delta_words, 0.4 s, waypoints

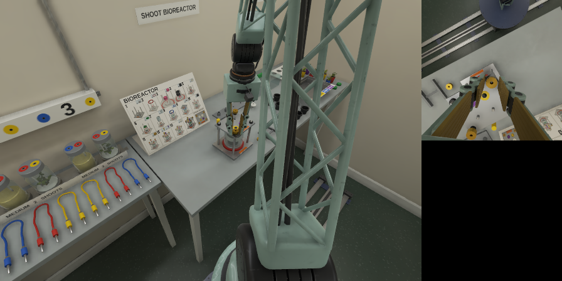R 111 552 648, 0 100 0, -99 0 -13, 34. Base. Camera 738, 0 69 72, 100 0 0

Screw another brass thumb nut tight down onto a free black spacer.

R right 0 ccw 37 B500500500
